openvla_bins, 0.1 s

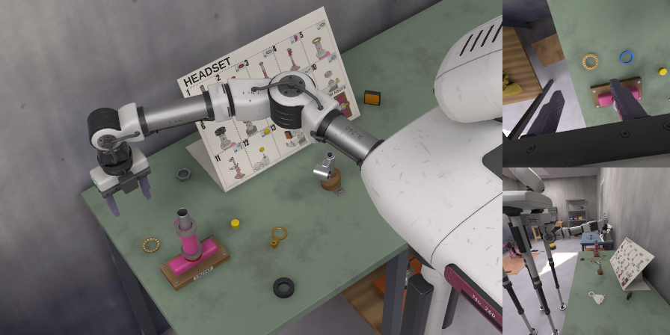R -258 72 1607, 9 65 75, 82 -48 31, 65. Base. Camera 1398, -9 -66 -75

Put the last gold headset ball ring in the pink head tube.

131 141 144 128 128 128 152 128 128 128
